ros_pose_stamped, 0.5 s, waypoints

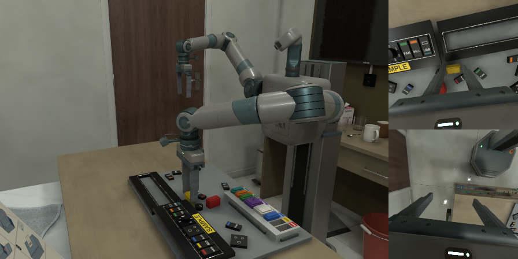R 383 -502 255, 0 0 -100, 0 100 0, 128. L 660 242 48, 0 -1 -100, 0 -100 1, 56. Base. Camera 1018 1086 545, -39 -88 -28, -92 40 1
right_pose: {position: {x: 0.3833, y: -0.5017, z: 0.2551}, orientation: {x: 0.000, y: -1.000, z: -0.001, w: 0.001}}
right_gripper: {position: 0.1280}
left_pose: {position: {x: 0.6596, y: 0.2416, z: 0.0481}, orientation: {x: 1.000, y: 0.001, z: -0.002, w: 0.003}}
left_gripper: {position: 0.0557}
base: {forward: 0.0000, left: 0.0000, turn_left: 0.000}

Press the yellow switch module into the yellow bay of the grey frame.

right_pose: {position: {x: 0.3830, y: -0.5018, z: 0.2551}, orientation: {x: 0.000, y: -1.000, z: -0.001, w: 0.000}}
left_pose: {position: {x: 0.6598, y: 0.2414, z: 0.0480}, orientation: {x: 1.000, y: 0.001, z: 0.001, w: 0.005}}
left_gripper: {position: 0.0307}
base: {forward: 0.0000, left: 0.0001, turn_left: 0.000}
